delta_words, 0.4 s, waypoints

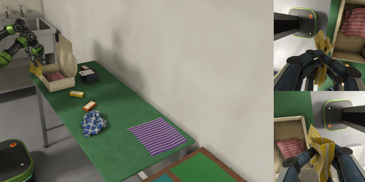R -660 842 1654, -15 99 3, -80 -10 -60, 0, tips 0 -7 146, 12 4 147, -12 4 148. L -709 801 1701, -1 99 -15, 80 10 60, 0, tips 0 12 143, 12 -1 145, -12 0 146. Base. Camera 1071, 4 52 85, 100 -9 0

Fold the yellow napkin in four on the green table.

R left 23 down 32 near 17 tipnear 2 tipleft 3t500530481i500477487m500474485 L left 23 down 32 near 17 tipnear 2 tipleft 3 open 1t500476486i500518490m500522487 B500500500
